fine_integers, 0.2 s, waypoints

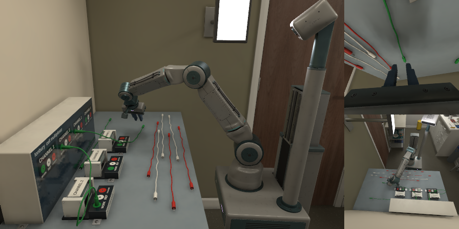R 580 -284 87, -12 -58 -80, 98 -20 -1, 21. Base. Camera 344 945 530, 4 -95 -32, -100 -5 2
57954,-28448,8747,20537,16859,-6853,2057,0,0,0

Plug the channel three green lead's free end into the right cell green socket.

57264,-31282,6947,18862,17178,-7327,2057,23,0,2
